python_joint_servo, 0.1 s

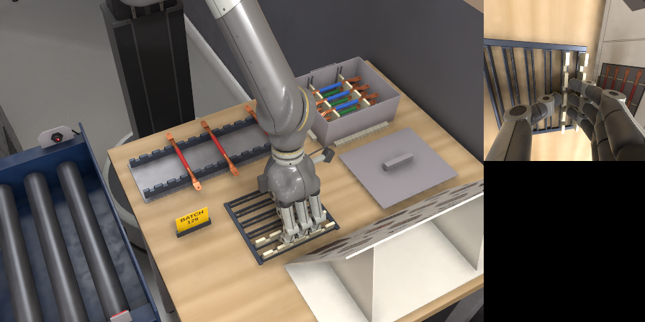R joints 10 62 16 77 -36 38 9, 767 0 871, 21 -1 -98, 98 -2 21, 10, tips 0 -17 175, 30 16 178, 0 16 178, -30 16 178. Torso joints 862. Base. Camera 1222 -352 1714, -58 30 -75, 47 88 -1
arm.servo_j([0.173, 1.075, 0.277, 1.348, -0.620, 0.659, 0.152])
arm.gripper.move(0.010)
arm.move_thumb(0.000, -0.017, 0.175)
arm.move_index(0.030, 0.016, 0.178)
arm.move_middle(0.000, 0.016, 0.178)
arm.move_ring(-0.030, 0.016, 0.178)
torso.move(0.862)
base.move(0.000, 0.000, 0.000)

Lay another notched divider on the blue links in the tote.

arm.servo_j([0.173, 1.076, 0.276, 1.350, -0.620, 0.655, 0.155])
arm.gripper.move(0.002)
arm.move_thumb(0.000, -0.015, 0.176)
arm.move_index(0.030, 0.012, 0.178)
arm.move_middle(0.000, 0.012, 0.178)
arm.move_ring(-0.030, 0.012, 0.178)
